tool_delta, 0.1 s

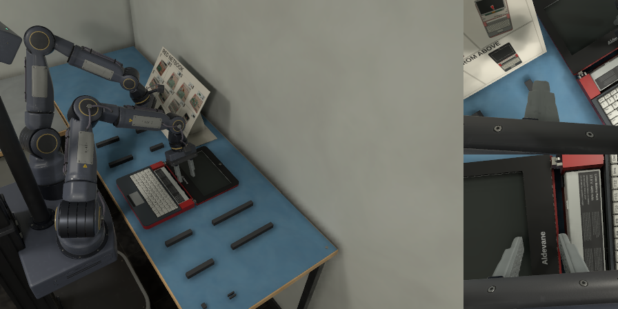R -121 1120 1064, 19 94 -28, -82 0 -57, 45. L -247 1015 1246, 39 92 -1, -3 0 -100, 0. Base. Camera 1160, 3 68 73, 100 -5 0

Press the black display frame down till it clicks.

R518488504500500500500 L522506521508499483500 B500500500
